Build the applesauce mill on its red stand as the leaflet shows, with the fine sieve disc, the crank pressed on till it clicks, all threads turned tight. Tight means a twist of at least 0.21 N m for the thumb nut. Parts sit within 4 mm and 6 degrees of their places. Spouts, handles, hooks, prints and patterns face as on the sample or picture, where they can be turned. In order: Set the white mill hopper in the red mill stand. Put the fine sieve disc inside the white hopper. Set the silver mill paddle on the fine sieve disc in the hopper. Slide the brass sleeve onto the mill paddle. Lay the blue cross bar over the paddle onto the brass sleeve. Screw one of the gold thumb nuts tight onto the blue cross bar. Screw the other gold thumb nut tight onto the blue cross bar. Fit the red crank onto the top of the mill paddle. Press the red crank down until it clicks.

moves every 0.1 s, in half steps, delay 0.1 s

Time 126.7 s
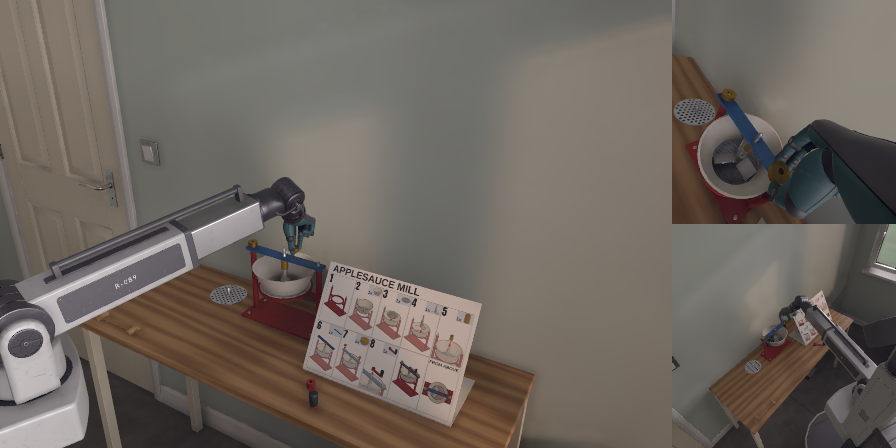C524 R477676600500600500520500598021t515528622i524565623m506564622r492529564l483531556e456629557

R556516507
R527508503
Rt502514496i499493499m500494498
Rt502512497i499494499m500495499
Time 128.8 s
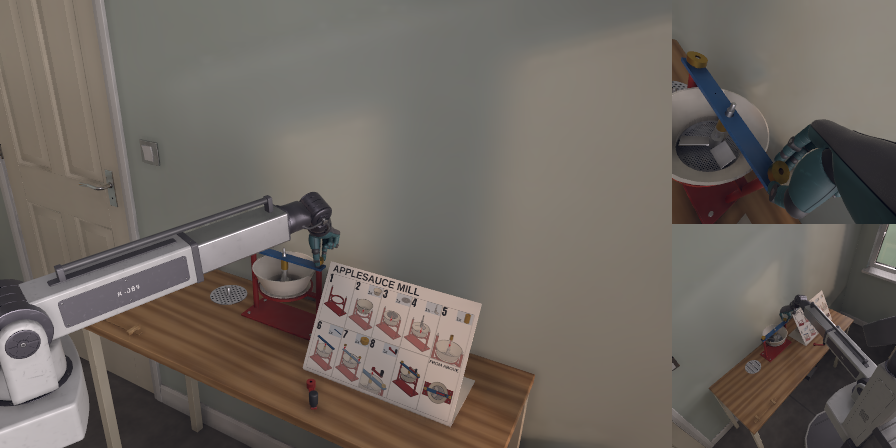C524 R491686602500600500521500598022t515528622i524565623m506564623r492529564l483531556e468638560

R503502512t500501500i500501500m500501500r500500499l500500499
R505502518t500501499m500502500r499500500l499500500
R503502519t501502499i500503500r499500500l500500501
R497504521i500503500m500502500r500500501l500500501
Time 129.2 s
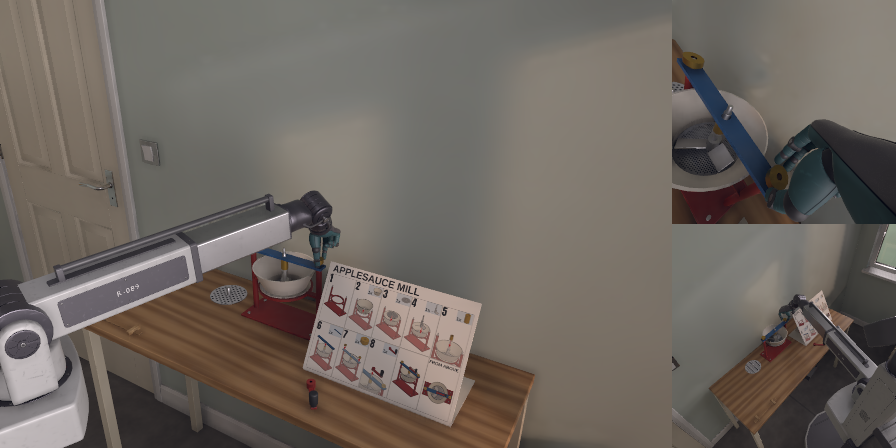C524 R491686604500600500521500598031t514519623i524565623m506565623r492529564l482531556e469638562

R489504526t501506499i500504500m500504500r501500500
R482504531t502507498i500507500m500508500r500500503l500500502
R488504541500500500500t503507498i500509500m500511500r500501507l501499506
R506502544t501505498i500511500m500512500r499501506l500500510
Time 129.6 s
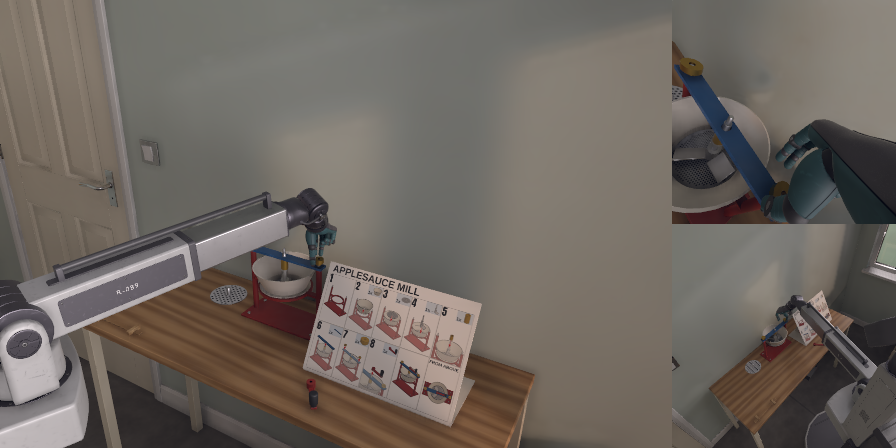C524 R488686609500600500521500598044t517512623i524571623m506570623r492529566l482531558e467638566

R528502536t498500498i500510500m500511500l500500505
R541500521t497498499r500501503l499502508
R544500495t495496499r500501503
R538502473t493495500r500501503
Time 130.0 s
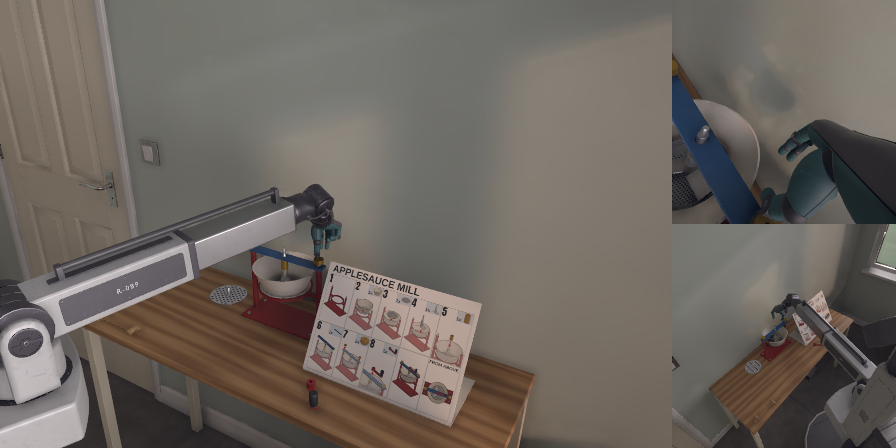C524 R493686616500600500521500598050t520517620i524582623m506583623r492530573l482531566e471637573

R521502459t493492501r499501503
R499504453t494489502
R477502463t498489501r500500502l501500501
R465500480t500492501r500500501l501500501
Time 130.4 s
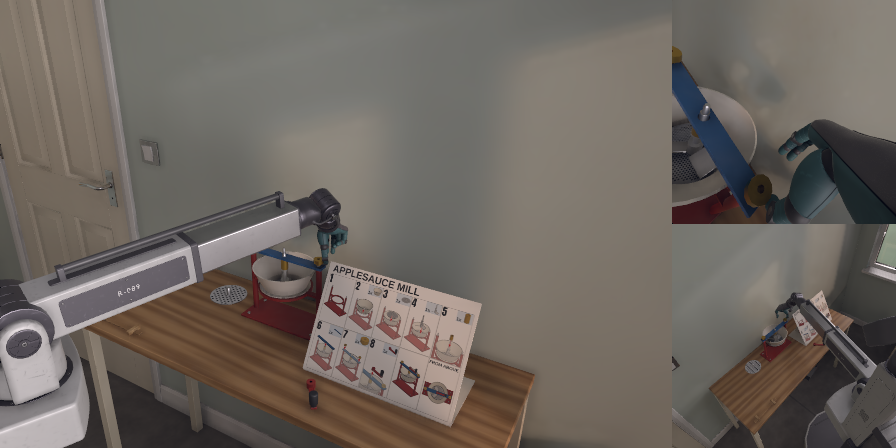C524 R496687608500600500521500598056t511512621i524583623m506583623r491531577l481532570e474638567

R463500503t503497501
R469500521t504502501
R484500535t504505500
R504500539t503507499
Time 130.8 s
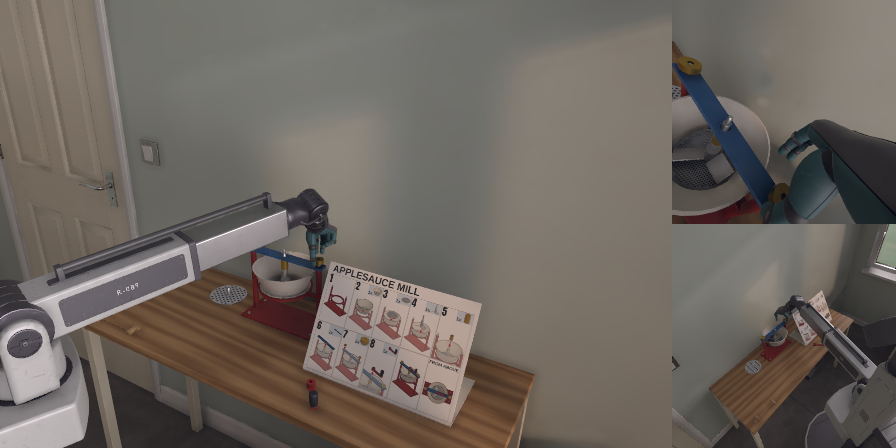C524 R488687610500600500520500598063t514505623i524583623m506583623r491531578l482532570e467638566

R526500536t500508499
R543500521t497507499
R547500497t494505499
R541502472t492501499
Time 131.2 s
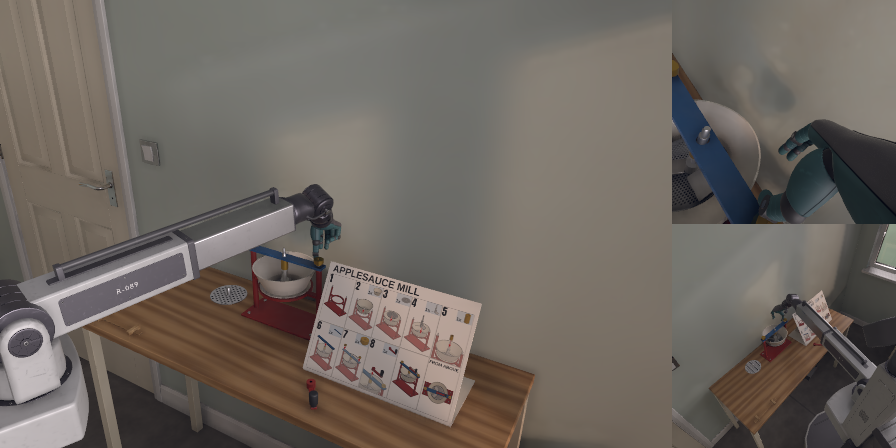C524 R493686616500600500521500598052t521516622i524583623m506583623r491531578l482532570e470638573

R523502458t491496500
R502504452t493492501
R479502464t497489501
R465500480t500491501
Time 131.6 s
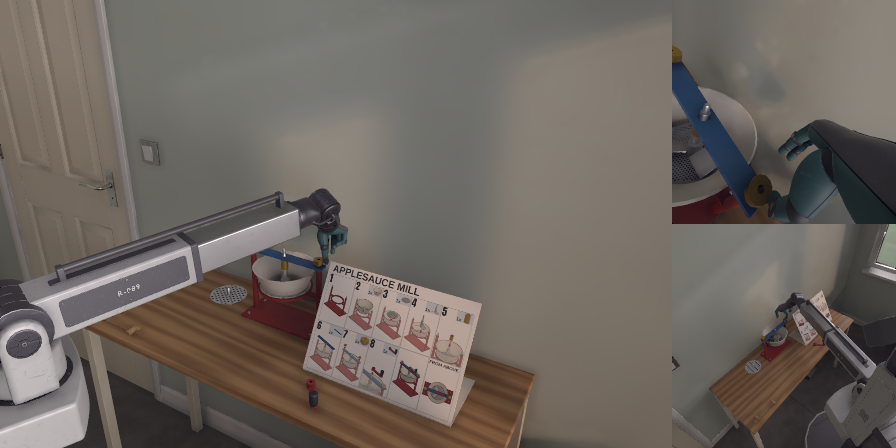C524 R496687608500600500521500598052t511516621i524583623m506583623r491531578l482532570e474638567

R464500502t503494501
R467500520t506497501
R484500537t507500500
R503500543t507503500
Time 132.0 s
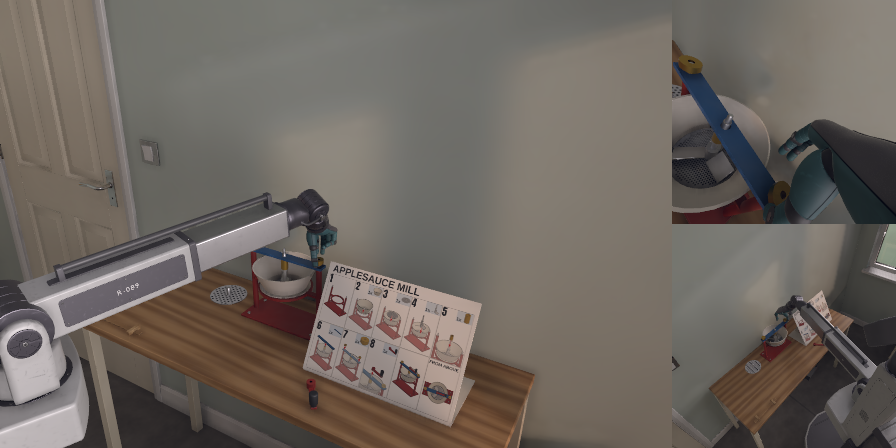C524 R488687609500600500520500598063t512505622i524583623m506583623r491531578l482532570e467638566

R525500537t503506499
R542500523t499507499
R547500497t495506499
R543502473t491504500
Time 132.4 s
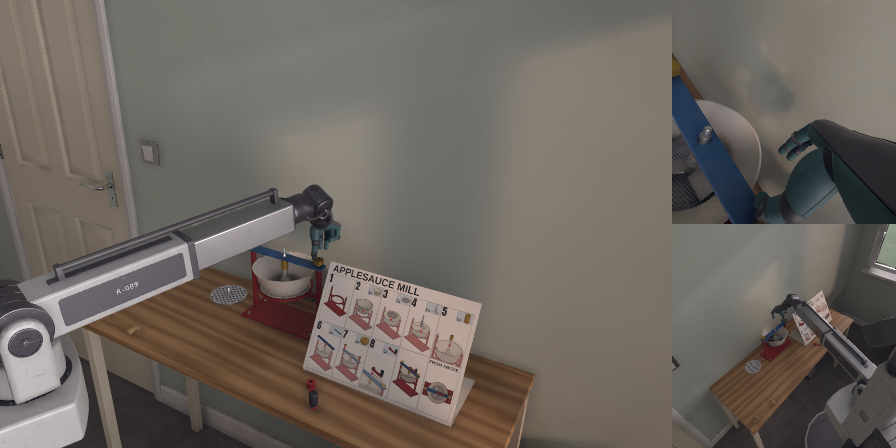C524 R492687616500600500521500598055t524513621i524583623m506583623r491531578l482532570e470638573

R525502459t489497500
R504504451t488490501
R480504461t493485501
R466502478t498486501
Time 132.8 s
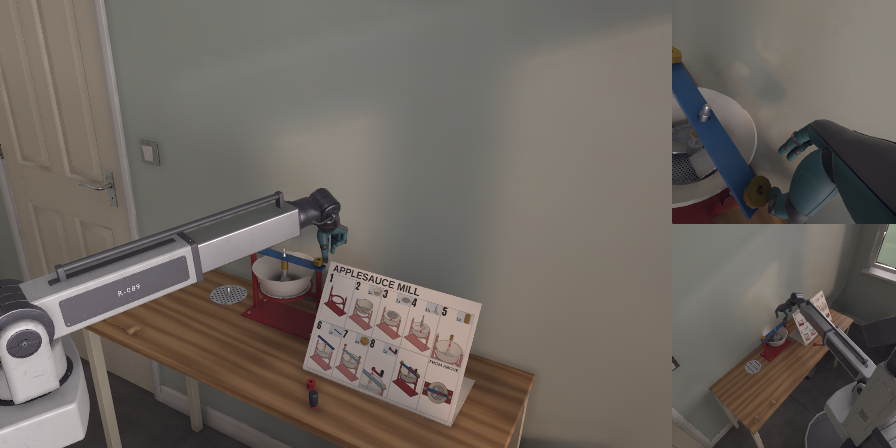C524 R496687608500600500521500598049t511519621i524583623m506583623r491531578l482532570e474638567

R462500503t502490500
R468500523t505496500
R486500536t505500500
R504500541t507505500
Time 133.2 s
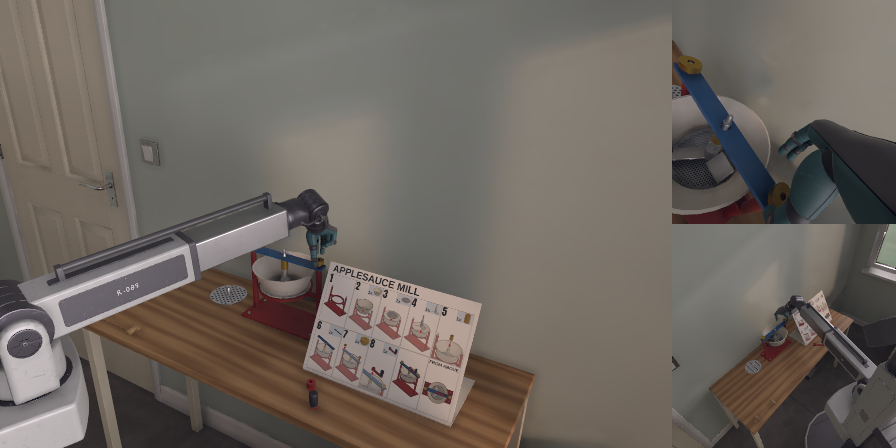C524 R488687610500600500520500598064t511504621i524583623m506583623r491531578l482532570e467638566

R526500536t503507499
R542500523
R547500497t494504499
R545502474t490501500
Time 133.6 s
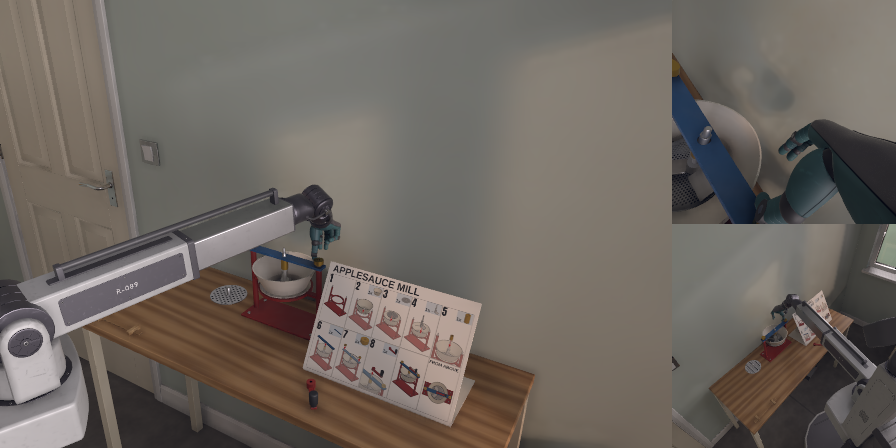C524 R492687616500600500521500598056t524512620i524583623m506583623r491531578l482532570e470638573

R526504457t488496500
R504506451t488490501
R480504461t494487501
R466502478t499490500
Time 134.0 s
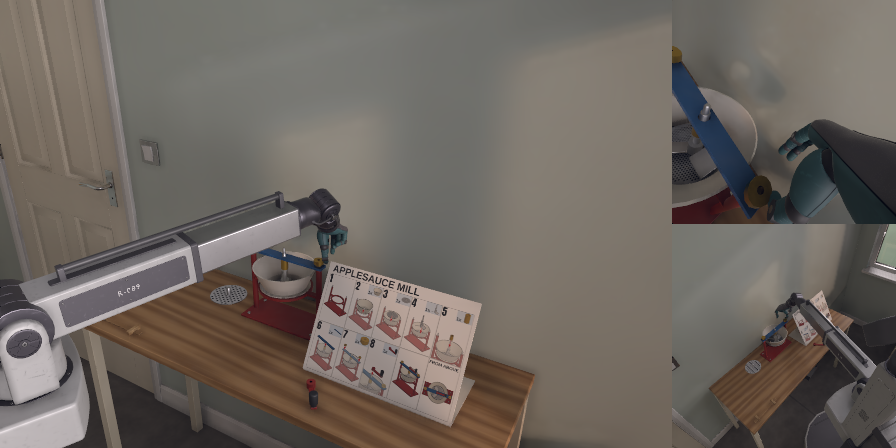C524 R496687608500600500521500598053t510515620i524583623m506583623r491531578l482532570e474638567

R464500502t502494500
R468500517t504498500
R473500501t505503501
R484500477t506506501
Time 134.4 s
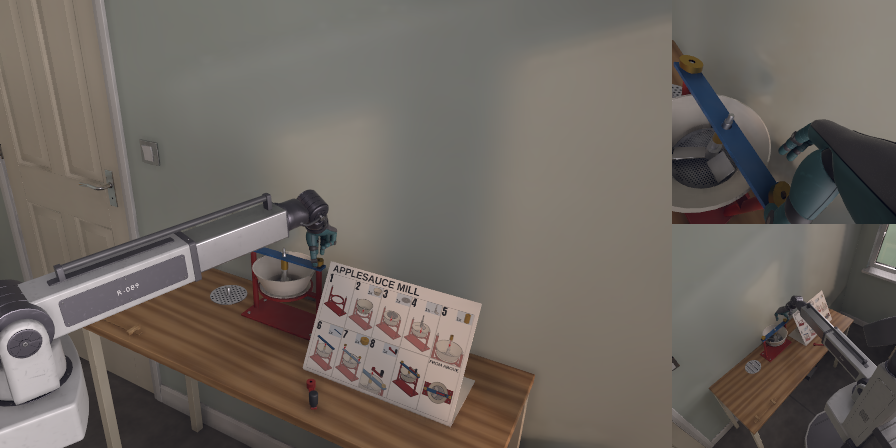C524 R488687609500600500520500598062t511506620i524583623m506583623r491531578l482532570e467638566

R534500469
R578500473t501503501
R565500487t500501501
R524500495
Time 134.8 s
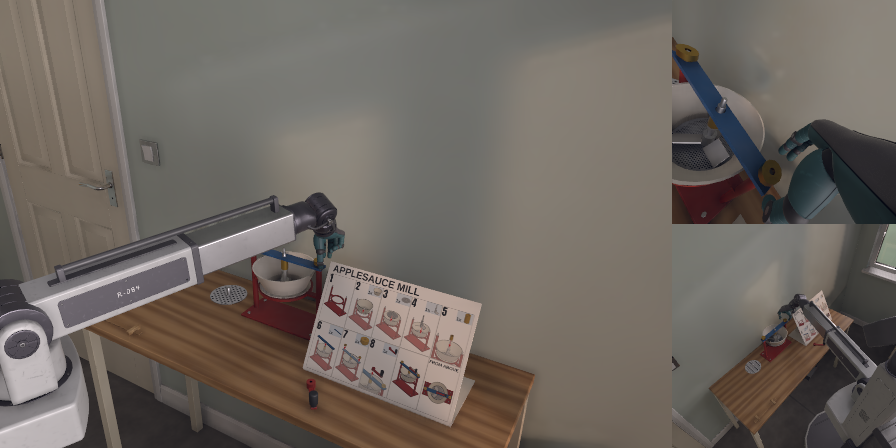C524 R496687603500600500521500598056t515512621i524583623m506583623r491531578l482532570e472638561

hold
hold
R498500519
R492500533
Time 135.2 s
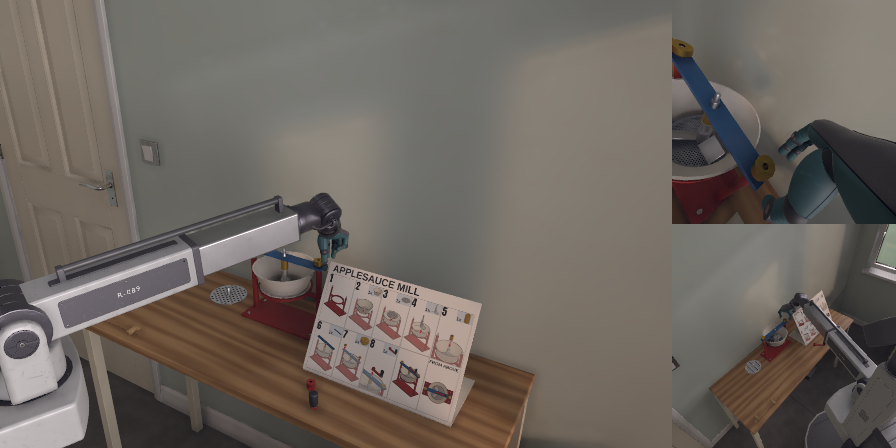C524 R497687603500600500521500598056t515512622i524583623m506583623r491531578l482532570e474638561

R478500521
R468500499
R463500505
R464498517t505501500
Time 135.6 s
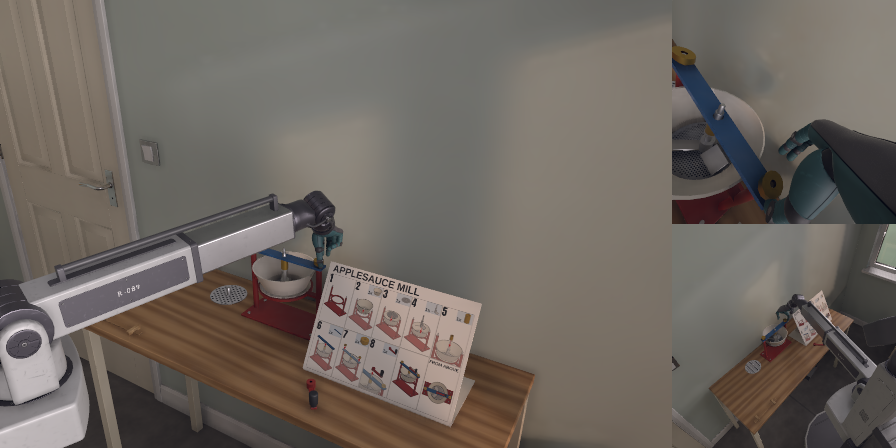C524 R492687607500600500520500598057t511511622i524583623m506583623r491531578l482532570e471638564

R466500502t506503499
R483500479t505506499
R534500469t501503499
R576500477t499500500
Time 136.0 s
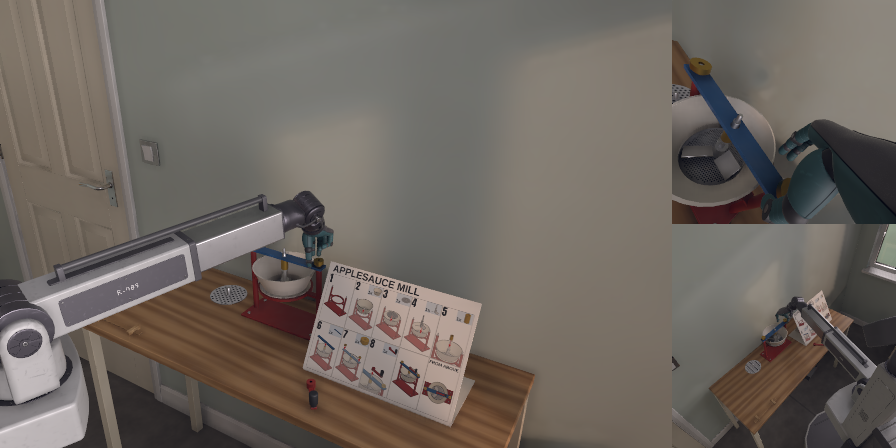C524 R487687606500600500520500598056t517512622i524583623m506583623r491531578l482532570e465638564

R559502505
R515500526
R478500519
R465498500
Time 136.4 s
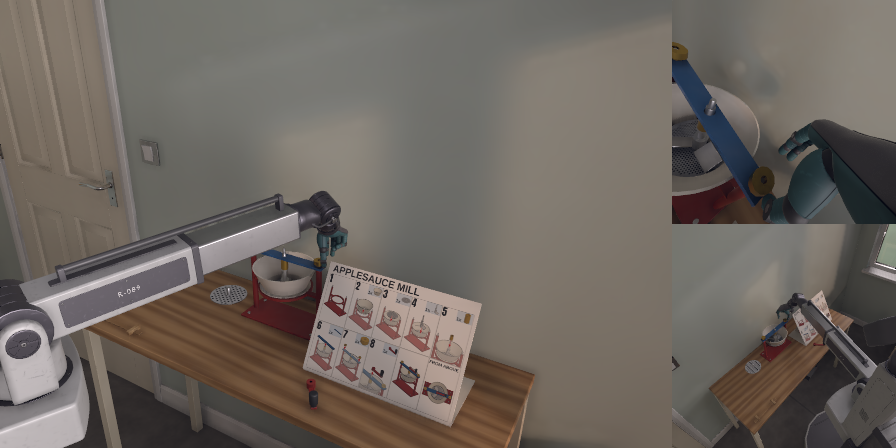C524 R496687607500600500520500598056t515512622i524583623m506583623r491531578l482532570e474638565

R461498504
R462500516
R468500503t506503500
R482500481t505505500
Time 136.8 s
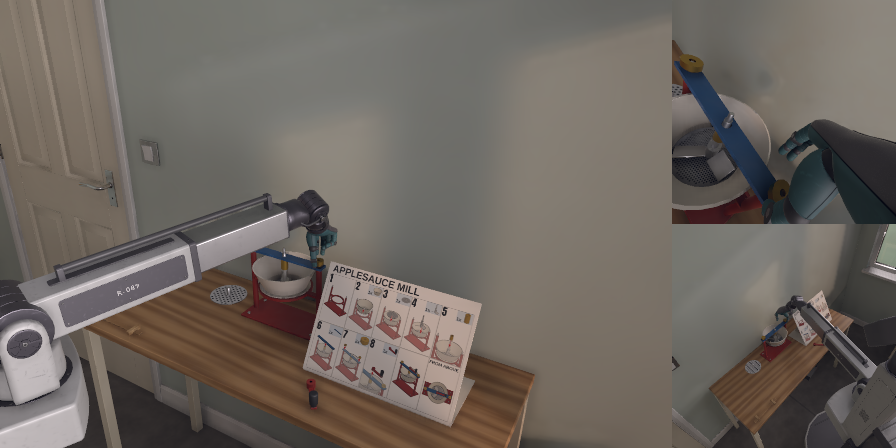C524 R488687608500600500520500598059t514509622i524583623m506583623r491531578l482532570e467638565

R533500471t501502500
R576500477t499500500
R559500505
R515500526
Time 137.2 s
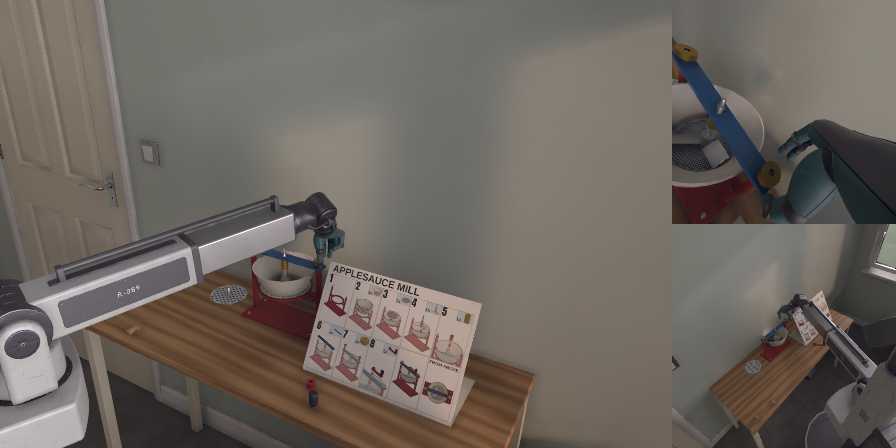C524 R496687604500600500521500598056t516512622i524583623m506583623r491531578l482532570e472638562

R478500519
R465500500
R461500504
R462500516t505501500
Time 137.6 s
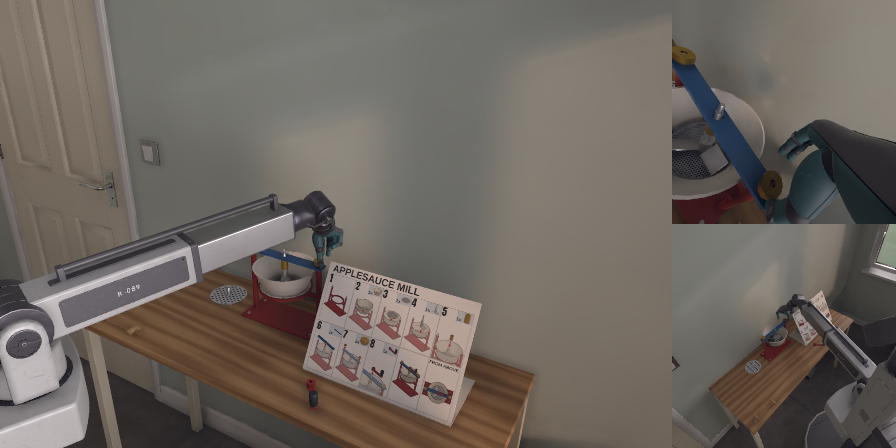C524 R492687607500600500520500598057t511511622i524583623m506583623r491531578l482532570e471638564

R466500502t506503500
R482500481t505505499
R533500471
R576500477t499500500
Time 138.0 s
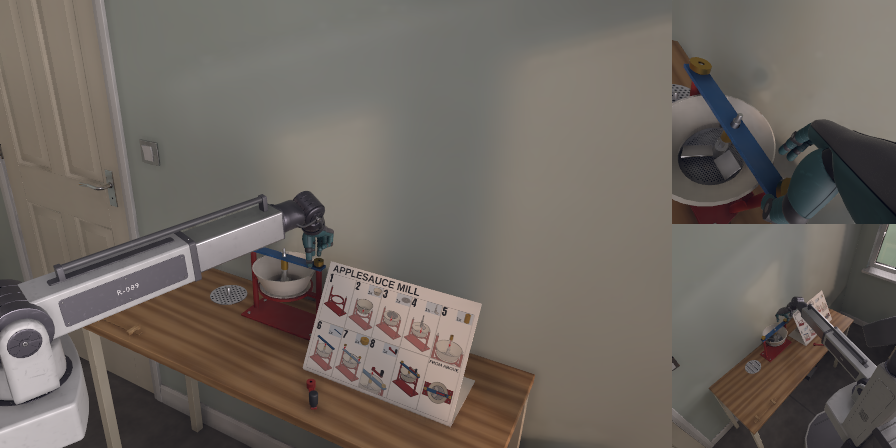C524 R487687606500600500520500598056t516512622i524583623m506583623r491531578l482532570e465638564

R559500505
R514500528
R478500519
R465498500
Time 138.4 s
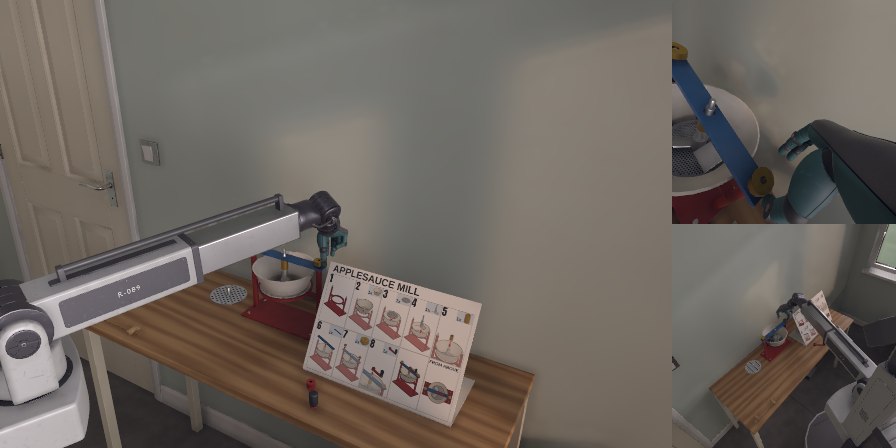C524 R496687608500600500520500598056t514512622i524583623m506583623r491531578l482532570e474638565

R461498504
R462500516t505501500
R466500502t507503499
R476500480t506505499
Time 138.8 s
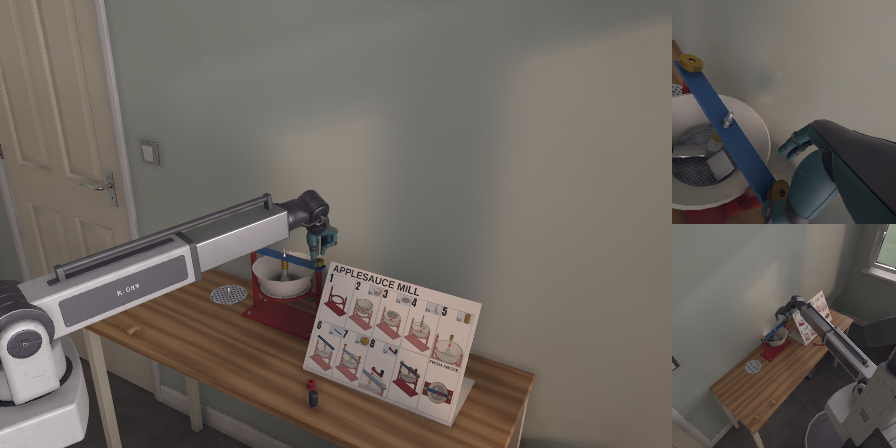C524 R488687608500600500520500598059t514509623i524583623m506583623r491531578l482532570e467638565

R505500469t502502499
R531500470t499500500
R531500481
R514500493
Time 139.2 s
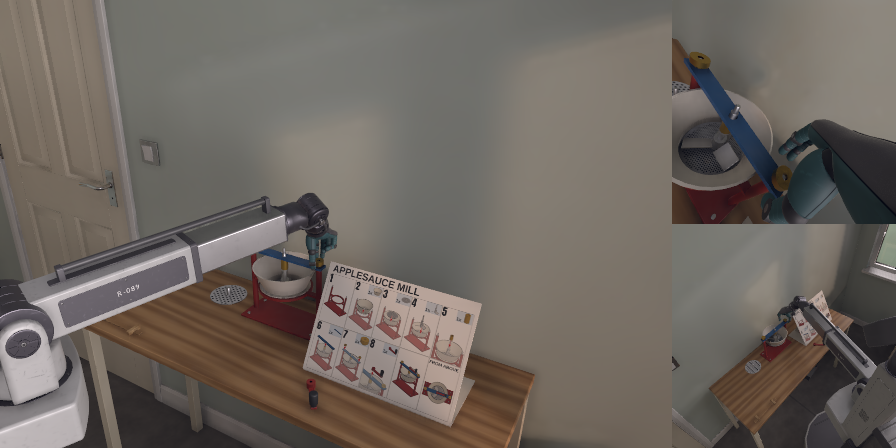C524 R490687603500600500521500598056t516512622i524583623m506583623r491531578l482532570e467639561

R505500498
Rt499500500
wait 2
R503498499t500502500i500497500m500497500
R504498500t500506500i500493500m500493500
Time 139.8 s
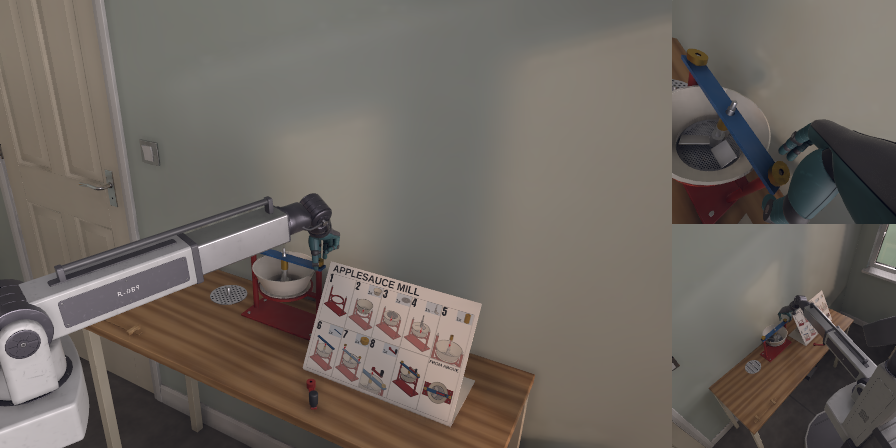C524 R491687602500600500520500598056t515512622i524583623m506583623r491531578l482532570e468639560

R504500500500502500500t500509500i500490500m500490500
Rt500510500i500489500m500489500
Ri500489500m500489500
R503500499500502500500t500505500i500489500m500489500
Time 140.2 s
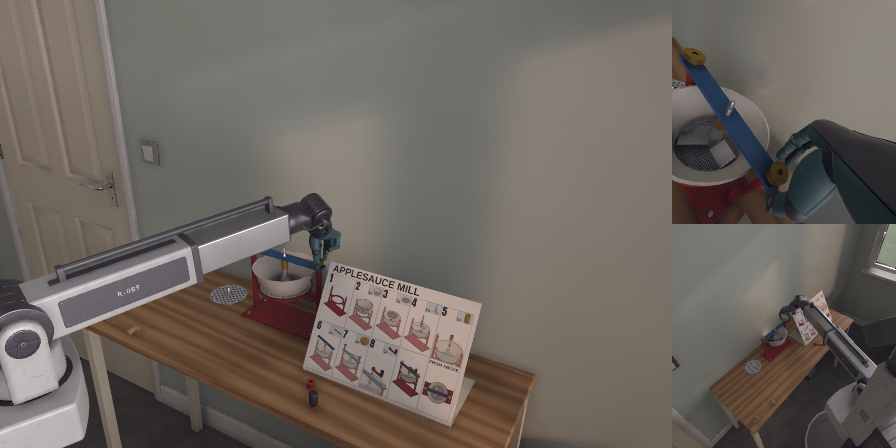C524 R491687603500600500521500598035t515521622i524572623m506572623r491531578l482532570e469638560

Rt500504500i500494500m500495500
R501500498500502500500t500506500i500495499m500495500
R501500498500506500500t499500500i500498500m500499500
R501500498500512500500t501511497i499491498m500494498r500499498l501500499
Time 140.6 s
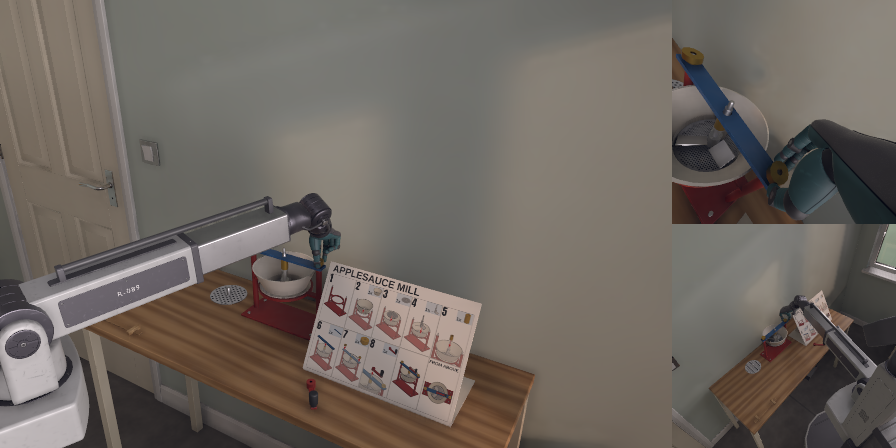C524 R491687602500600500523500597024t515525622i524565623m506564623r491531578l482532570e468638560

R503500499500536500500t503523491i497485496m499488495r500499496l502499496
R503500499500562500500t505532486i497480494m499484492
R500498500500572500500m499486493r500499496l502499496
R500498500500574500500t505529488m500487494r500499496l502499496
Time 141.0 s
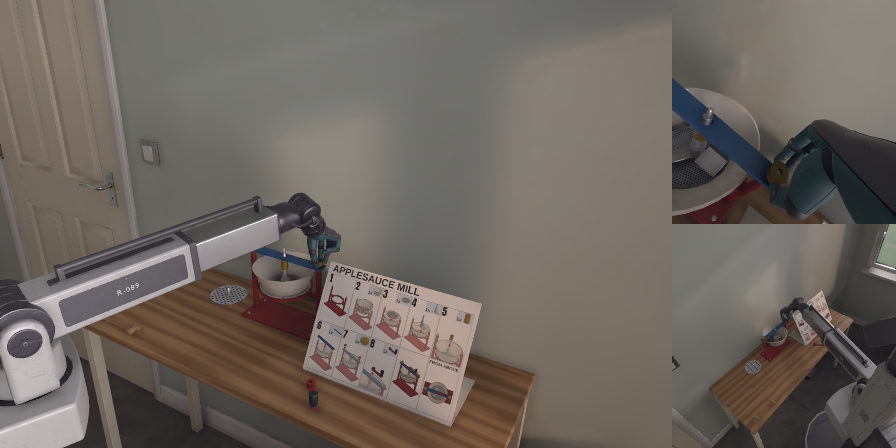C524 R491687602500600500554500584020t514527621i525563623m506561622r491531575l483531567e462639561

R499498502501574498500t506532486i496480494m499486494r500499496l501499496
R499498502501570498500r500499496l501499496
R501498503501544498500r500499496l501500497
Rt509530487i495483494m501489495r500499496l501500497
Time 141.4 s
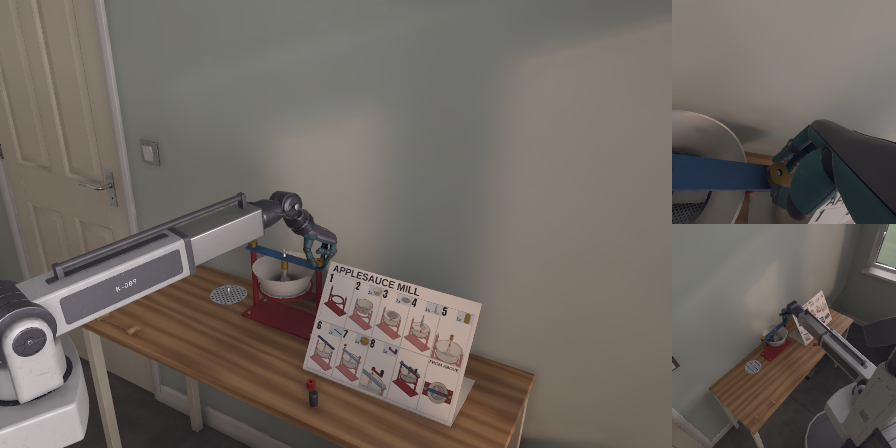C524 R491687602500600501588500547018t511527621i526561623m504559621r492529571l483530562e451639568

R501498503498502499500t511526490i495486496m501492497r500499496
Rt511522492i496488497m501495498r500499496l500501498
Rt510521493r500500496
Rl500501499
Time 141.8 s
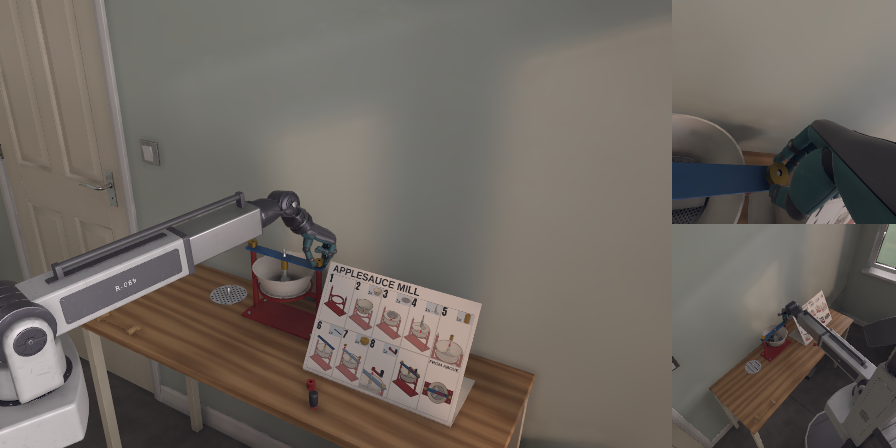C524 R491687602500600500590500545019t513526622i525562623m505559622r492528567l483530558e450639569

R500498504500508500500t508523491r500500497l500501499
R500500504500542500500t509525491i496486496r500500497
R500500504502574501500t509527489i496485495m500493496
R500498504500590500500t509531486i496482494m500491495r500501498
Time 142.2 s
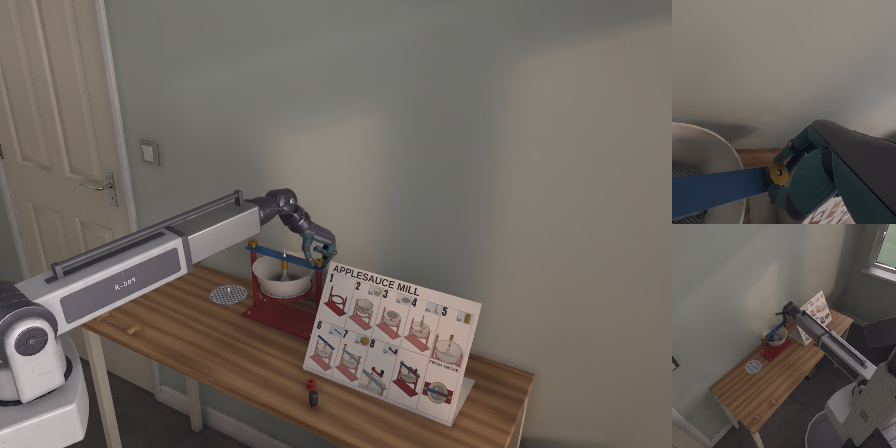C524 R491687602500600500597500525019t513526622i524562623m505559622r492528565l483531556e448639572

R501498507500584500500t509533485i497480494m500489495
R503498508500552500500t509533485i497479493
Rt511533485
hold
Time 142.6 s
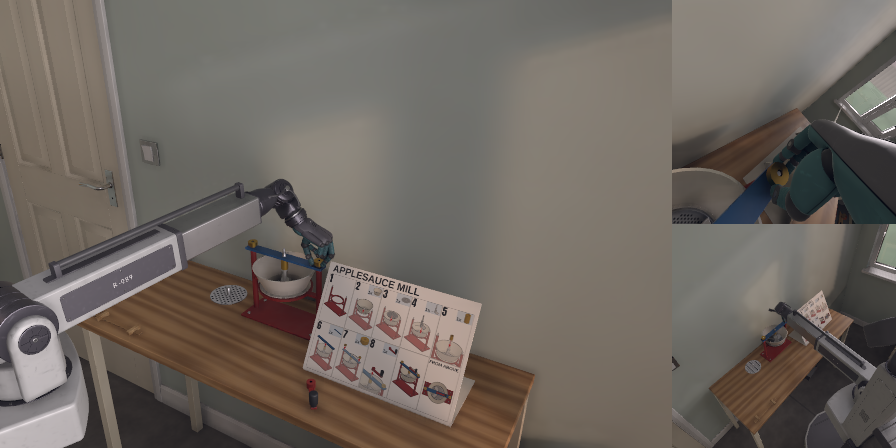C524 R491687601500600500597500477018t511527621i525561623m505559622r492529564l483531556e446639585

Rt513530487i495482494m500490495
R504498506500506500500t513527489i495484495m501492496
R504498506500532500500t513525490i496484495m501493497
R503498508500558500500t513528489i497483495m501492497
